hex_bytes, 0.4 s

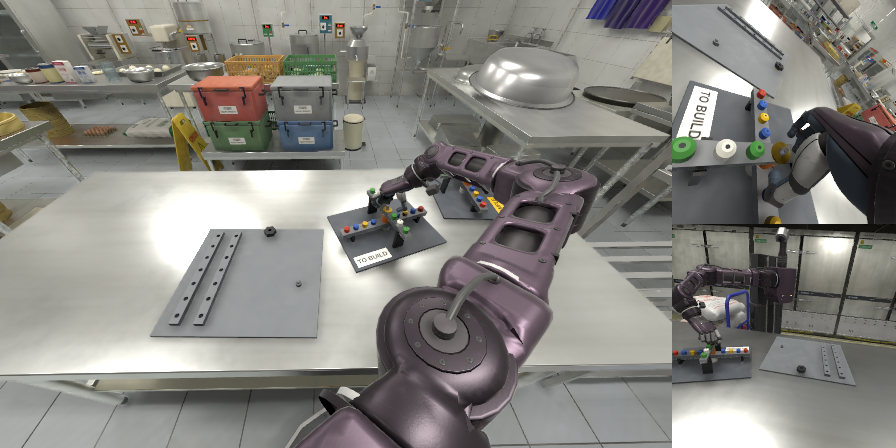R 154 447 520, -2 100 -3, -97 -1 25, 33, tips 13 8 92, 13 70 92, 5 36 62, -9 33 55, -18 33 49. Base. Head -52 44. Camera 535, 0 70 72, 100 0 0

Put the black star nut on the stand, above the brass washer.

84C8C47187FD7FF80F979800800800800800800800800800800800800800800800800800800800800
